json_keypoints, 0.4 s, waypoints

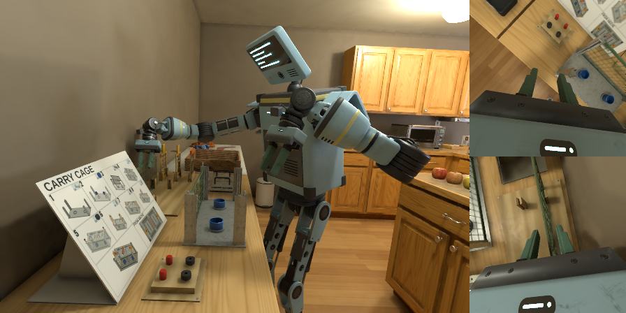R 636 -299 1007, 26 47 -84, 86 -50 -1, 34. L 436 356 1121, 48 0 -87, 1 -100 0, 40. Base. Camera 871 890 1270, -51 -84 -17, -86 51 5
{"right": {"points": [604.1, -354.7, 1108.3, 612.7, -285.2, 1007.2, 659.1, -312.3, 1006.8]}, "left": {"points": [377.8, 356.0, 1225.9, 436.1, 325.9, 1121.1, 435.8, 385.9, 1120.8]}, "base": [0.0, 0.0, 0.000]}

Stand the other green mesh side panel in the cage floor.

{"right": {"points": [603.9, -354.6, 1108.5, 627.2, -293.7, 1007.2, 644.5, -303.8, 1007.1]}, "left": {"points": [377.7, 355.9, 1225.8, 436.0, 325.9, 1120.9, 435.8, 386.0, 1120.8]}, "base": [-0.1, 0.1, 0.000]}
